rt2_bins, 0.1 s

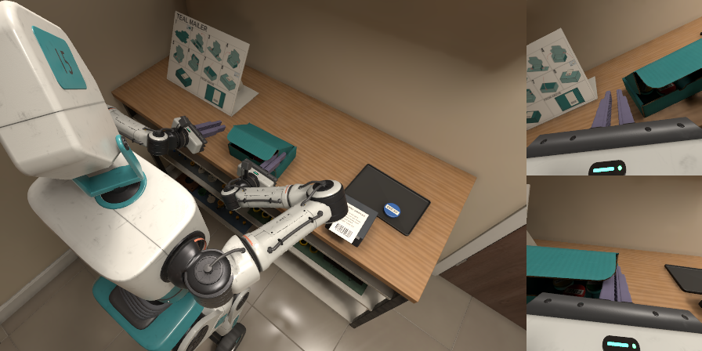R 531 -86 891, 97 -2 -23, -3 -100 -5, 2. L 499 165 917, 90 -11 -42, -22 -95 -22, 13. Base. Camera -5 -419 1701, 44 34 -83, 59 -81 -2

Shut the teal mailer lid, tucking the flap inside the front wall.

0 128 128 128 128 128 128 254 134 129 133 136 134 118 229 128 128 128
